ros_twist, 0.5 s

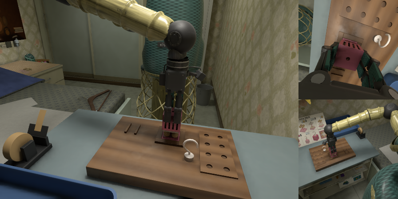R 695 165 134, 0 0 -100, 100 9 0, 58. Camera 1222 244 417, -87 -27 -41, -30 95 2

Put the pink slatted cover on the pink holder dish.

twist: {linear: {x: 0.001, y: 0.000, z: -0.025}, angular: {x: 0.00, y: 0.00, z: 0.00}}
gripper: {position: 0.053}
